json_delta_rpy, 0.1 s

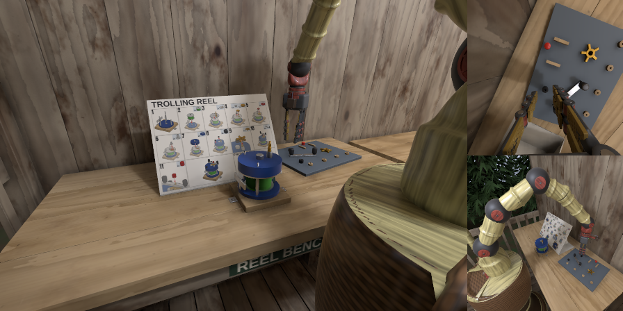R 605 -298 80, 1 1 -100, -96 -29 -1, 35. Camera 9 408 361, 77 -52 -38, -56 -83 -1

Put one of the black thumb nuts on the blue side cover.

{"arm": {"position": {"x": 0.0, "y": 0.7, "z": -9.0}}}
